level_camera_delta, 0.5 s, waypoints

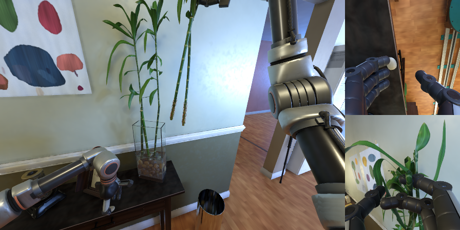R 86 -299 547, -85 -18 50, 50 7 86, 0, tips 0 -39 145, 23 4 138, 0 -22 114, -23 5 137. L -281 558 368, -11 99 2, 12 3 -99, 44, tips 0 32 145, 23 -30 147, 0 -30 147, -23 -30 147. Base. Head -16 19. Camera 1410, 0 33 95, 100 0 0

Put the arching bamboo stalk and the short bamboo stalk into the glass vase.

R429492531501487502503t500505498i500490493m500509510r500489493 L493505519501503500501t500501500i500500500m500500500r500500500 B500500500
